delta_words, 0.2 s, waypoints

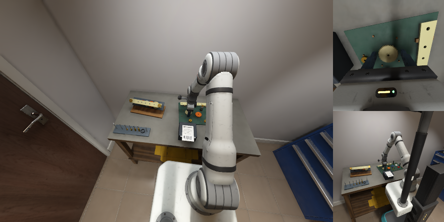R 182 716 575, 0 100 0, 14 0 99, 71. Base. Head 8 51. Camera 746, 0 77 63, 100 0 0

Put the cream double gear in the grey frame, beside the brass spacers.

R up 1 close 43 B500500500 E500500
